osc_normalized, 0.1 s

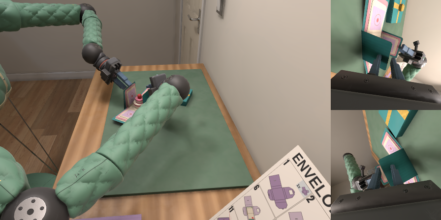R 749 -84 104, -29 82 -50, 17 -47 -87, 28. L 659 -28 104, 61 -61 -50, 36 -35 87, 27. Base. Camera 641 -875 586, 17 79 -59, 98 -21 0

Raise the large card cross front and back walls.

[-0.013, 0.004, -0.002, 0.030, 0.018, 0.000, 0.49, 0.003, -0.017, -0.007, -0.031, -0.025, 0.001, 0.51, 0.000, 0.000, 0.000]
